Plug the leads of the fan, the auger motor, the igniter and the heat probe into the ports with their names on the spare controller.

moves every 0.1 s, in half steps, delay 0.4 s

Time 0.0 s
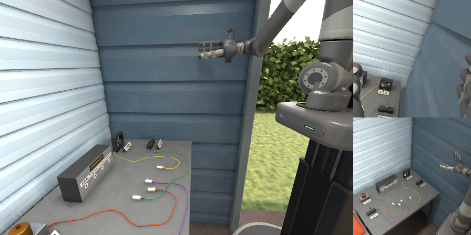C519 R534485478402507517515475596152t500408676i530590678m500590678r470590678e628416396

hold
R500500492
R497500478
R495498458
R492500440
R492500442
R493498458
R495498478
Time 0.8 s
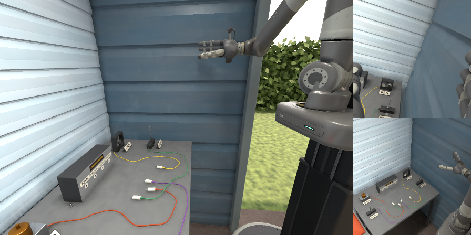C519 R534485474402507517515475596152t500408676i530590678m500590678r470590678e629416392

R498500492
hold
hold
hold
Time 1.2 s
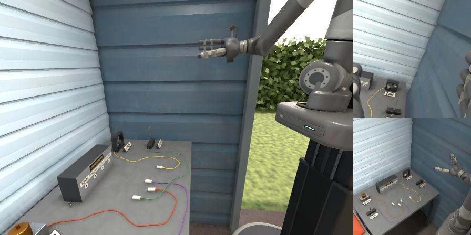C519 R532484464402507517515475596152t500408676i530590678m500590678r470590678e633416384

hold
Ri500501500r500501500
Ri500507497r500507497
Ri500517491r500517491
Ri500524487r500524487
Ri500522487r500522487
Ri500518487r500518487
Ri500509493r500509493
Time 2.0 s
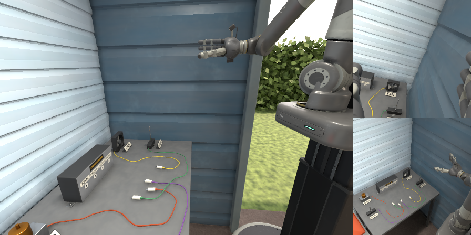C519 R532484464402507517515475596152t500408676i530594677m500590678r470594677e633416384

hold
Ri500505496r500505496
Rt500505500i500505495m500495500r500505495
R498504498500498498500t500512500m500488500
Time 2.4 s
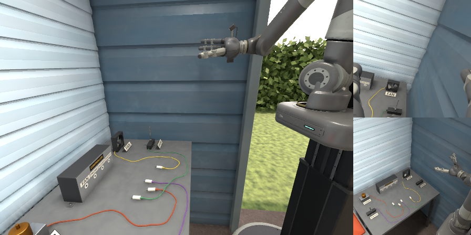C519 R532484464402507517515475596152t500407676i530618663m500590678r470618663e633416384

R498506496
Rt500510499m500490499
Rt500508499m500490499
Rt500507500m500489500
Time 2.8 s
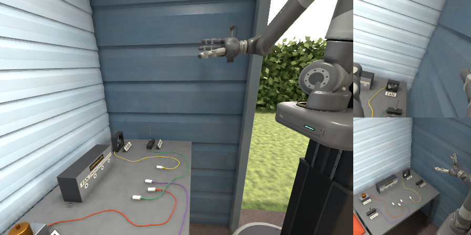C519 R532485464402508517514475596149t500412677i530623658m500585679r470623658e633416384

Rt500507500m500488500
Rt500507500m500487500
Rt500507500m500488500
Rt500508500m500488500
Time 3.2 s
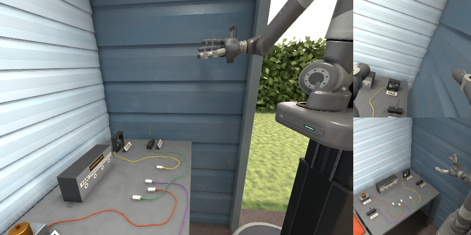C519 R532485463402508516514475596127t500422676i530624657m500573678r470624657e633416384

Rt500508499m500488500
R498506496500498498500t500509499m500488497
R494514490502494494500t500509500m500488492
R489526482502492490500t500509500m500488487
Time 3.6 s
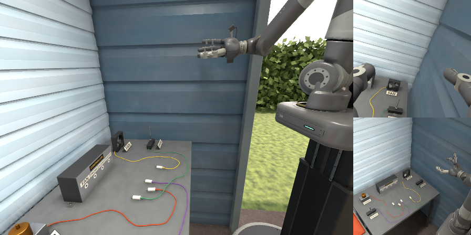C519 R532485463402508516514475596105t500430676i530624657m500558678r470624657e633416384

R485538472502488486500t500510500m500488485
R483550463503484480500t500510500m500489489
R483562457505480476500t500510498m500489494
R484572448507476474500t500512491m500491499
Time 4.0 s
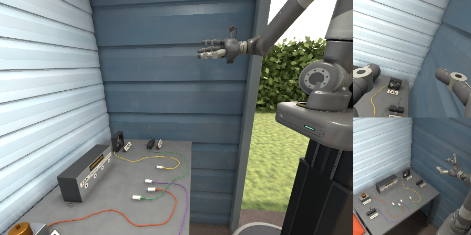C519 R531487462402511514510474596080t500439676i530624657m500543673r470624657e632416385

R486580442509474470500t500512487m500495500
R492588438511470468500t500512484m500496500
R500594434515466466500t500511489
R508600434519462463500t500509494
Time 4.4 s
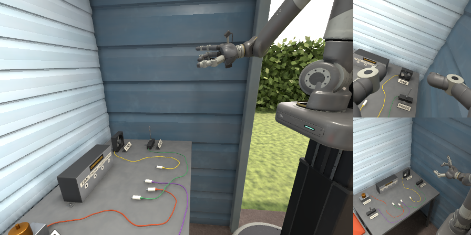C519 R527500453403526501493470595056t500450675i530624657m500529660r470624657e630416389

R516600433521460461500t500507498
R524600439525458461500t500506500
R530598445529452463500t500505501
R536596453531450465500t500504500
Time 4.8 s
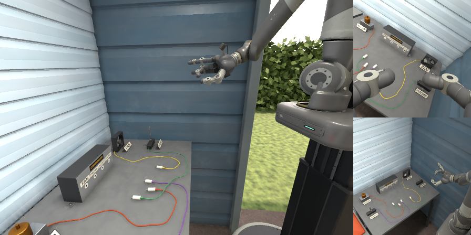C519 R527521438415549483463466587036t500466659i530624657m500524660r470624657e625416395

R537592465533448467500t500502500e457506519
R535584473537444471500
R537590479545434471500
R526580489543434477500
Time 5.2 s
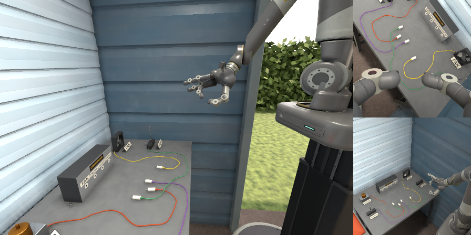C519 R533544425441575470428466560028t500472658i530624657m500524660r470624657e619417402

R514564496540438485500
R504556498538438489500
R490548496538436493500
R478544495536436499500
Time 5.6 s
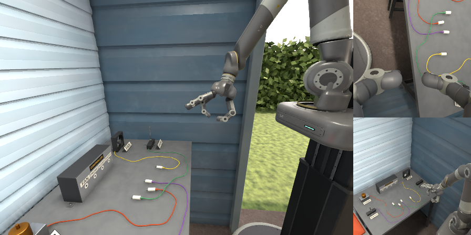C519 R541563420470592475405473514027t500473658i530625657m500524660r470624657e608419405

R470538487532436501500
R463534479528436503500
R457530471524436507500
R453528462520438509500
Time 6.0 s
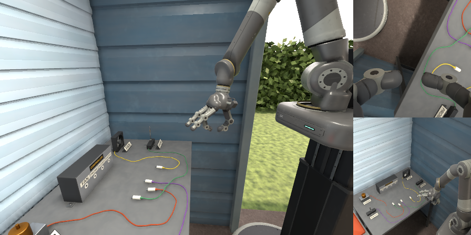C519 R541575419485599492410483460027t500473658i530625657m500524660r470625657e596422405

R454526451516442509500
R460524445512444510500
R464522441508448510500
R468520439506452510500
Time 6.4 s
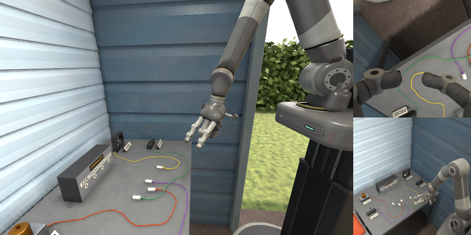C519 R532583414482598504442493419027t500473658i530625657m500524660r470625657e585426400

R474518439504456508500
R480516441502460506500e479512483
R486514448500466506500
R490512450500468506500
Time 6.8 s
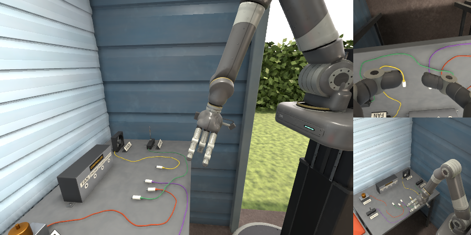C519 R522589400473596503485499401027t500473658i530625657m500524660r470625657e577430395

R495510460500476504500
R497506470498484504500
R499504482498488502500
R500502492
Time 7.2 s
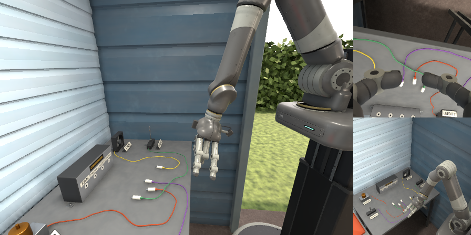C519 R519592389469595497510500400027t500473658i530625657m500524660r470625657e573433391

hold
hold
hold
B503500497
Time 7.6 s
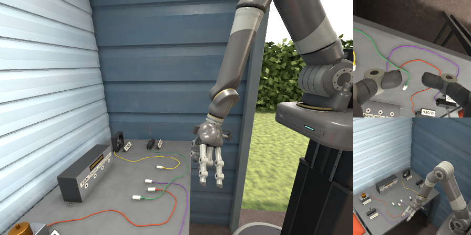C519 R518593383468594493522500402027t500473658i530625657m500524660r470625657e572434390

B513500487
B528499473
R494504502 B542499460
B551498453
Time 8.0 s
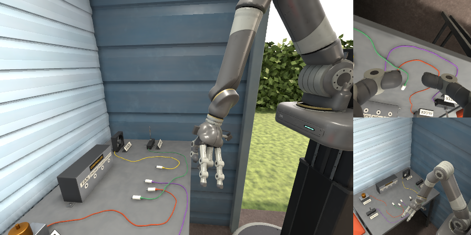C519 R518593383468594493522500402027t500473658i530625657m500524660r470625657e571434390

B555497448
B553498450
B546498458
B535499466
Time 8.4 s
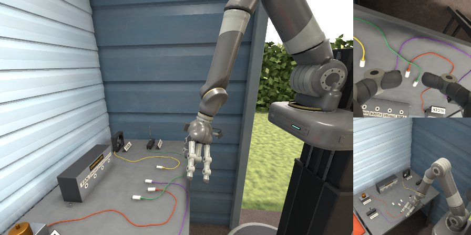C519 R503593395467594496513500401027t500473658i530625657m500524660r470625657e555434398

B521499480
hold
R505496496
R503498497
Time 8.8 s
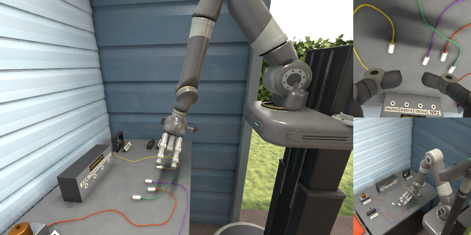C519 R481593417467595501497500400027t500473658i530625657m500524660r470625657e536434410

hold
hold
hold
hold
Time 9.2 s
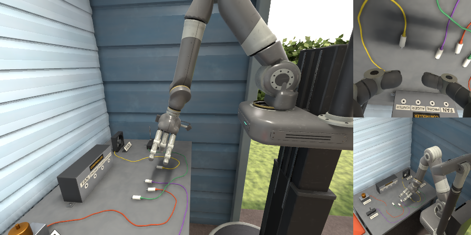C519 R481593418467594501496500400027t500473658i530625657m500524660r470625657e534434411

R499510504499504496500
R497524509498508492500
R492542515496512487500
R491560519495516483500
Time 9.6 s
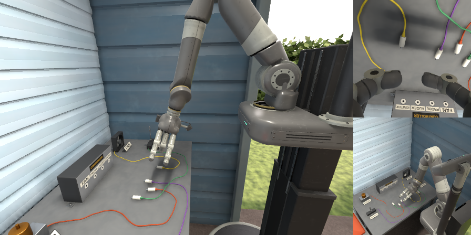C519 R480593418467594501496500400027t500473658i530625657m500524660r470625657e534434411

R492572521495516483500
R495576518497514484500
R497560509499510490500
R497538505499506496500
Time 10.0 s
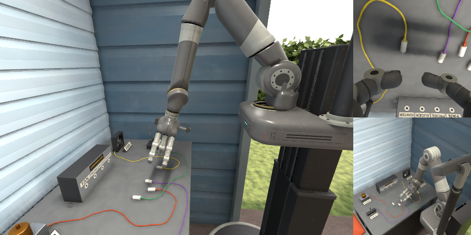C519 R479602421476597501486498401027t500473658i530625657m500524660r470625657e527441417

R499516502
R501504502500500500500
hold
hold
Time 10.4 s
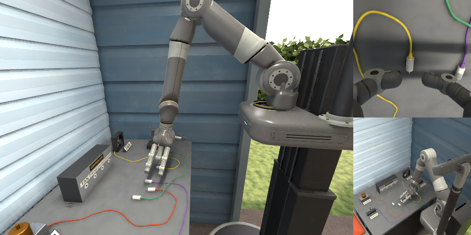C519 R478615424485599501479498402027t500473658i530625657m500524660r470625657e517452421

R498516499
R494534500
R494540500
R496538501
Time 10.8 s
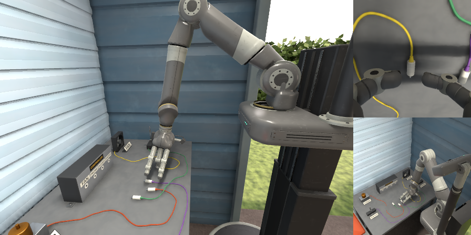C519 R478616424485599501478497402027t500473658i530625657m500524660r470625657e517453421

R498528501
R500518500
hold
hold
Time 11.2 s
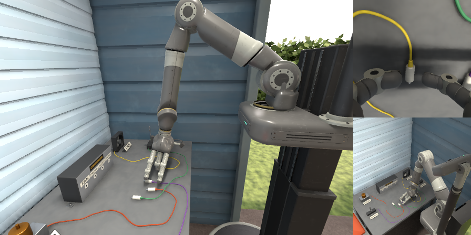C519 R477623424485599501478497402027t500473658i530625657m500524660r470625657e511460420

Rt500503500m500496500
Rt500504500m500495500
hold
Rt500504500m500495500
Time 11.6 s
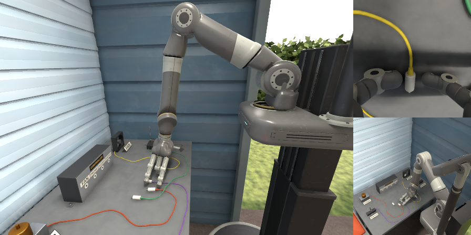C519 R477626424485599501478498402027t500474657i530625657m500524660r470625657e510462420

Rm500495500
Rt500503500m500495500
Rt500503500m500495500
Rt500504500m500495500
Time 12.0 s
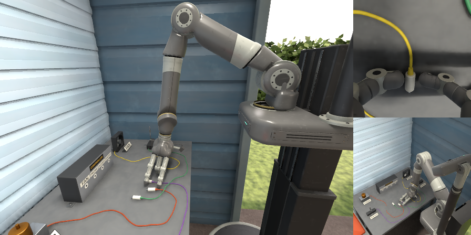C519 R477626424485599501478498402018t500477657i530625657m500519660r470625657e510462420

Rt500499500m500499500
Rt500505497i500497503m500490494r500497503
Rt500512493i500494505m500480487r500494505
Rt500517490i500493506m500473481r500493506
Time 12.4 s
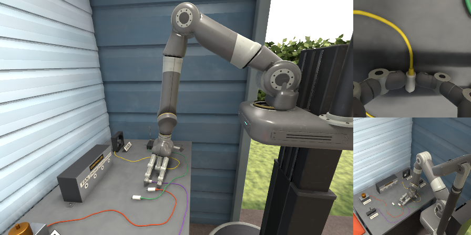C519 R477626424485599501478498402011t500480658i530625657m500514660r470625657e510462420

R500498500i500492506m500475483r500492506
R498490499t500517490i500492506m500474482r500492506
R493478496i500492506r500492506
R486462489500498500500i500492505r500492505
